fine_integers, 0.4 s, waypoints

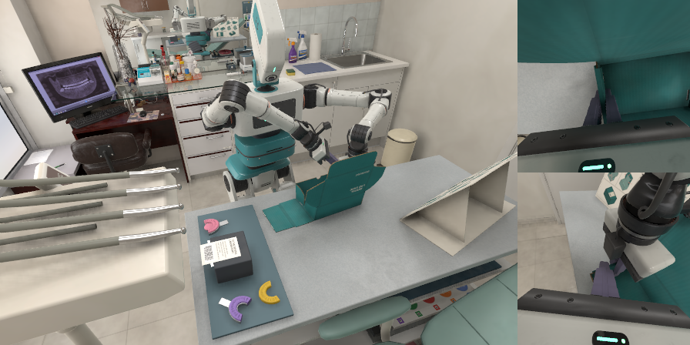R 416 170 93, 41 61 -68, 83 -55 1, 0. L 464 172 21, 1 0 -100, -6 -100 0, 9. Base. Camera 1100 -512 742, -75 33 -58, 43 90 -4
41634,17000,9349,-22700,-12260,-9971,0,46361,17229,2139,31376,-889,140,934,0,0,0

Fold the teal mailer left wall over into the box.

41668,16970,7749,-22928,-12270,-9661,0,46380,17225,1332,31370,-888,30,862,5,4,2
